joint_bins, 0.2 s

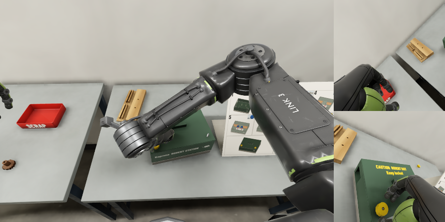R joints 91 9 -109 116 62 -104 148, 384 -34 136, 2 0 -100, 77 -64 1, 38, tips 15 20 125, 24 73 126, 6 73 125, -9 40 66, -21 39 60. L joints 110 82 -90 117 90 -71 17, 433 332 333, 0 1 -100, -94 34 0, 11, tips 15 -29 124, 15 -65 126, 6 -44 74, -10 -40 66, -21 -39 59. Torso joints 465. Base. Camera 99 -12 631, 64 -13 -76, -20 -98 0

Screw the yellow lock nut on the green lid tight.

123 127 124 125 123 130 129 100 128 128 128 128 128 128 128 128 128 128 128 128 128 128 128 128 128 128 128 128 128 128 28 128 128 128 128 128 128 128 128 128 128 128 128 128 128 128 128 128 128 128
